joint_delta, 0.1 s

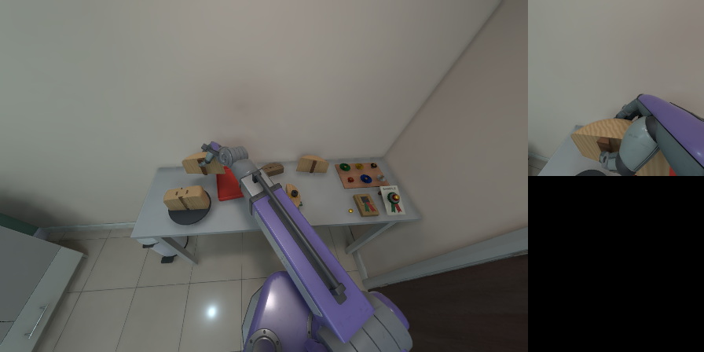R joints -52 96 50 18 -40 42, 426 605 253, -26 71 -66, 94 34 0, 48, tips 14 14 122, 21 76 123, 4 78 123, -13 77 119, -28 72 107. Torso joints 616. Base. Camera 27 197 789, 58 20 -79, 33 -94 0

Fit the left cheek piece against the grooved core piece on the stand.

R449498509453513557486t500529492i500481497m500489498r501496499l500499500 B500500500
